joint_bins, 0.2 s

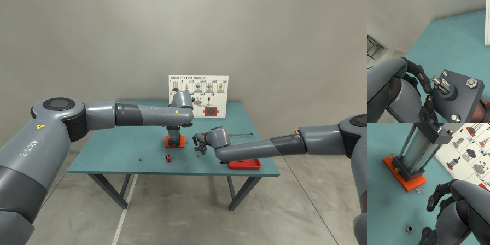R joints 77 59 -107 112 28 -41 87, 565 -84 66, -1 0 -100, 94 33 0, 16, tips 17 24 108, 26 69 109, 6 43 75, -13 40 66. L joints 85 36 -90 90 63 -97 132, 635 86 162, 0 0 -100, -51 -86 -1, 4, tips 17 -31 108, 25 -59 109, 6 -44 75, -13 -40 66. Torso joints 678. Base. Head 0 42. Camera 134 0 639, 74 0 -67, 0 -100 0

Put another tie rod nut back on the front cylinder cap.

128 128 128 128 128 128 128 42 128 128 128 128 128 128 128 128 128 128 128 128 128 128 128 128 128 128 128 16 128 130 128 128 130 128 128 128 128 128 128 128 128 128 128 128 128 128
